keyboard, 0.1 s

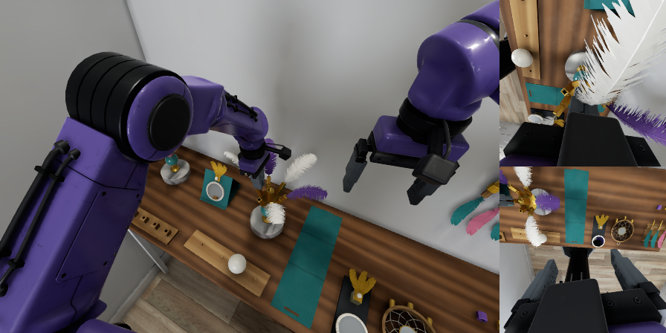R 220 293 227, 0 100 0, 97 0 -25, 94. L 28 530 427, 14 99 -7, 48 0 88, 5. Base. Camera 740, 0 73 69, 100 0 0

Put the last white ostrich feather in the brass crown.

L> d1 f2 z15
